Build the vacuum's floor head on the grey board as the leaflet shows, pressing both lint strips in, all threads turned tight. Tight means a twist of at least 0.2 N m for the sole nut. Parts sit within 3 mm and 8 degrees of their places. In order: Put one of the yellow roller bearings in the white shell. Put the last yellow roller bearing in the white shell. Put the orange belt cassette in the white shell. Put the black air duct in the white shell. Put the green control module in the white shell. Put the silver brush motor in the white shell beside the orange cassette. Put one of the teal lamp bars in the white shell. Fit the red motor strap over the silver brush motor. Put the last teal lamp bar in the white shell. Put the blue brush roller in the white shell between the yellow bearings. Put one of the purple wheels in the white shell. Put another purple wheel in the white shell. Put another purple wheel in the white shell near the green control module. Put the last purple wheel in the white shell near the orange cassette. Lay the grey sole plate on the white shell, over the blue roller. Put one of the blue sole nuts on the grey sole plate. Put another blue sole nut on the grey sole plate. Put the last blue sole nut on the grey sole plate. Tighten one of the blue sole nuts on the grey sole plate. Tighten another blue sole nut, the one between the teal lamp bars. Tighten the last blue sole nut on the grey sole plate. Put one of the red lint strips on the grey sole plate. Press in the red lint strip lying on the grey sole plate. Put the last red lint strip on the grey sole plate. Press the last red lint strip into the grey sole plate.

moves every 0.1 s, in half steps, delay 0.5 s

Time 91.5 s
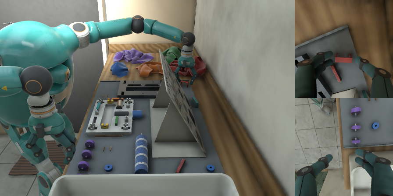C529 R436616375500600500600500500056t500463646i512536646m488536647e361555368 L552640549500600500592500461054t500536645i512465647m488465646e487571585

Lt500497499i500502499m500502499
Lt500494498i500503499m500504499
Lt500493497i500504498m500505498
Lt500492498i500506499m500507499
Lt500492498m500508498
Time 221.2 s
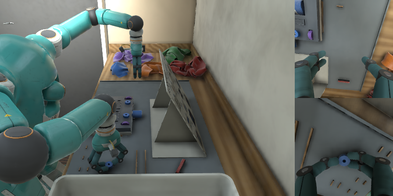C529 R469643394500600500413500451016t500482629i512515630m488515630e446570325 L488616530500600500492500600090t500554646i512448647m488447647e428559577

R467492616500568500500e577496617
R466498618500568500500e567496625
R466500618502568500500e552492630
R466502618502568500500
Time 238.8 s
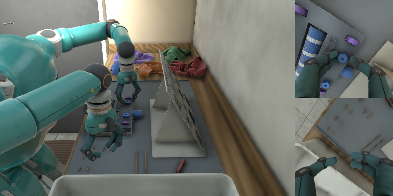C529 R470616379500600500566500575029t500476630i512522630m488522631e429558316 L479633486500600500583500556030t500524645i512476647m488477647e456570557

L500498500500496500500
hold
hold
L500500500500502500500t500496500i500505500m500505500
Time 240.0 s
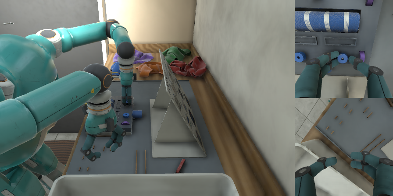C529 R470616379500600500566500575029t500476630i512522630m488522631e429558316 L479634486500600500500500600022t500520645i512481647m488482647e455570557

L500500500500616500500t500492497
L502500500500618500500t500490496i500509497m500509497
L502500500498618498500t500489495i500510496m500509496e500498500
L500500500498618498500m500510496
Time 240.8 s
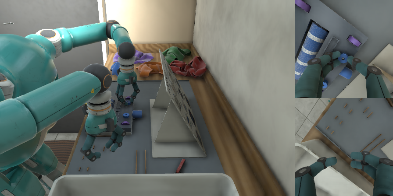C529 R470616379500600500566500575029t500476630i512522630m488522631e429558316 L479634485500600500590500543015t500517645i512484646m488485647e456571556

L500500500498618498500
L500500500498618498500
L500500502498616498500e500496500
L500500500498618500500
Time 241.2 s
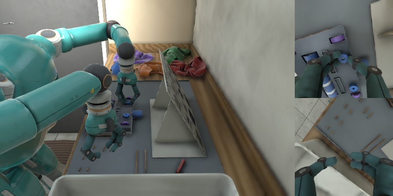C529 R470616379500600500566500575029t500476630i512522630m488522631e429558316 L479634485500600500591500458015t500517645i512484646m488485646e456572556

L500500502500618500500
L500500502498616498500
L500500500498616498500e498496502
L500500502498618500500
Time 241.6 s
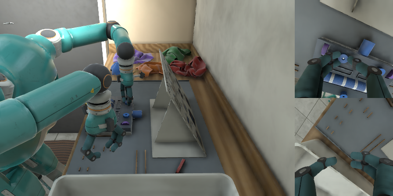C529 R470616379500600500566500575029t500476630i512522630m488522631e429558316 L479634485500600500524500403015t500517645i512484646m488486646e456572556

L500500502500618500500m500508497
L500500502500618498500
L500500502498618498500e497496503
L500500502498618500500
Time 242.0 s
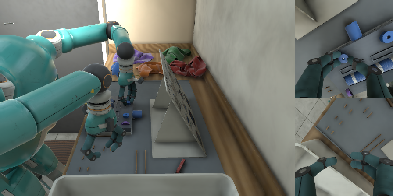C529 R470616379500600500566500575029t500476630i512522630m488522631e429559316 L478634485500600500441500420015t500517645i512485646m488486646e456572557

L500500502500618500500
L502500502500616500500
L502500502500610500500
L500500502500570500500e500494500
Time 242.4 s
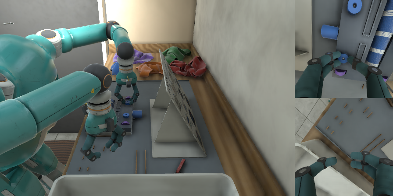C529 R470616379500600500566500575029t500476630i512522630m488522631e429558316 L478634485500600500400500495015t500517645i512485646m488486646e456572557

hold
hold
hold
L500498502t500494498i500505499m500504499
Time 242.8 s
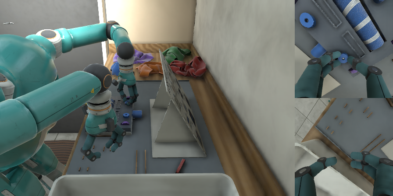C529 R470616379500600500566500575029t500476630i512522630m488522631e429558316 L479634486500600500433500574015t500517645i512484646m488486646e456572557

L500498502500498500500t500501500i500501500m500501500
L500498500500492500500t500502500i500499500m500499500
L500496500500478500500t500503500i500498500m500498500
L498496500500440500500t500503500i500496500m500496500
L498496500500402500500t500504500i500495499m500494499
L498498500502386502500i500495499
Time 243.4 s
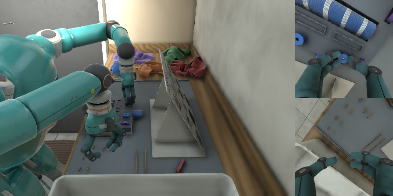C529 R470616379500600500566500575029t500476630i512522630m488522631e429558316 L479634486500600500459500591015t500517645i512484647m488485646e456572557

L498500498502382502500t500503501i500497500m500496500e503496497
L500500498500382500500
L500500498500384500500
L500500498500382502500
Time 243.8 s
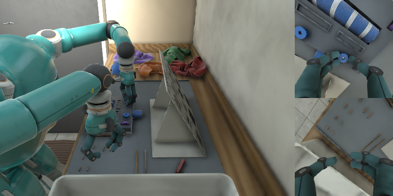C529 R470616379500600500566500575029t500476630i512522630m488522631e429558316 L479634486500600500439500580021t500520645i512481647m488482647e456572557

L500500498502382502500e503496495
L500500498502382502500
L500500498502382500500
L502500498502384500500
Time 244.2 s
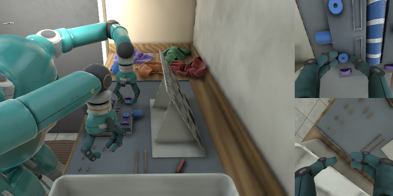C529 R470616379500600500566500575029t500476630i512522630m488522631e429559316 L478633485500600500400500505030t500524645i512477647m488477646e456571557

L502500498500384500500e500494500
L502500500500382500500
L502500502502382500500
L502500500502382502500
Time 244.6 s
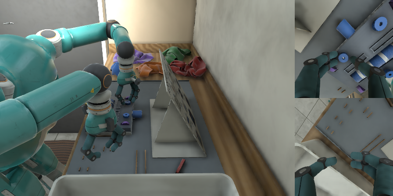C529 R470616379500600500566500575029t500476630i512522630m488522631e429558316 L479633485500600500434500425030t500524646i512476647m488477646e456571556

L502500500500382502500
L502500502500384500500e498494502
L502500502502384500500
L502500502502382500500
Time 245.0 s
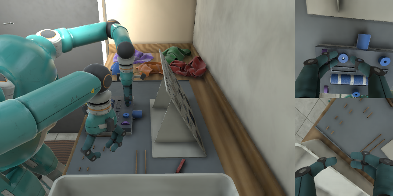C529 R470616379500600500566500575029t500476630i512522630m488522631e429558316 L479633485500600500516500401030t500524646i512476647m488477646e456571556

L500500502500380502500
L500500502500382502500e498494502
L500500502502382502500
L500500500502382500500
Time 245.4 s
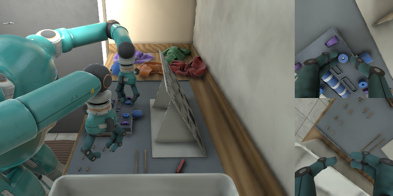C529 R470616379500600500566500575029t500476630i512522630m488522631e429558316 L479634485500600500587500450030t500524646i512476647m488477646e456571556

L498504500500382500500
L498504502500384500500e497498503
L498502502500390502500
L498500500500432502500
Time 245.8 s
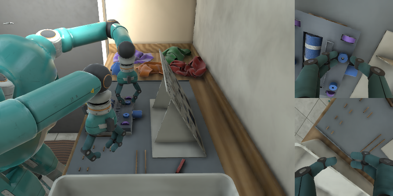C529 R470616379500600500566500575029t500476630i512522630m488522631e429558316 L479634486500600500593500537030t500524646i512476647m488477646e456570557

L500502500500476500500
hold
hold
Lt500495500i500505500m500504500
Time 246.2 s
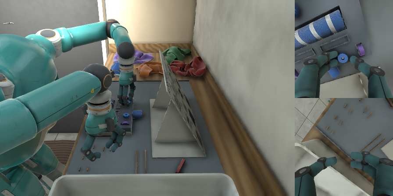C529 R470616379500600500566500575029t500476630i512522630m488522631e429558316 L479634486500600500530500595030t500524646i512476647m488477646e456570557

L498500500500502500500t500494500m500505500
L498500500500504500500t500494500i500505500
L500500500500506500500t500494500i500506500m500505500
L500500500500510500500t500499500i500505500m500505500
